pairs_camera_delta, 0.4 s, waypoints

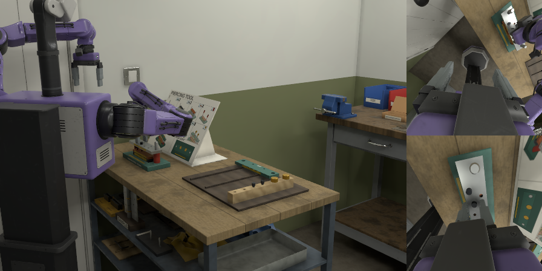R -271 17 1970, 2 96 27, 83 -16 53, 26. L -471 -215 1841, 1 97 26, 97 5 -23, 94. Base. Camera 621, -1 -97 -26

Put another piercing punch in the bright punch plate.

R: position x=+55 y=-26 z=-63 rotation rx=-0.4 ry=+0.1 rz=+0.4 | L: position x=+0 y=+0 z=+0 | base forward=+0 left=+0 turn_left=+0.1
